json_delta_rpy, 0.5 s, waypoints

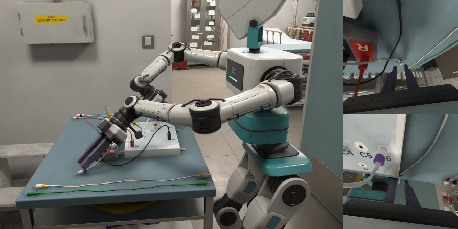R 331 -191 40, -75 3 -66, -4 -100 0, 26. L 722 204 40, 70 31 -64, -41 91 -1, 26. Base. Camera 530 1158 523, -11 -94 -32, -99 12 -2

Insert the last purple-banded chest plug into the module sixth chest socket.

{"right": {"position": {"x": 3.7, "y": 3.8, "z": -18.6}, "rotation": {"roll": -0.4, "pitch": -4.0, "yaw": 1.0}, "grip": 0.24}, "left": {"position": {"x": 0.0, "y": -0.3, "z": 0.4}, "rotation": {"roll": 0.0, "pitch": 0.0, "yaw": -0.2}}, "base": {"forward": -0.1, "left": 0.0, "turn_left": 0.0}}
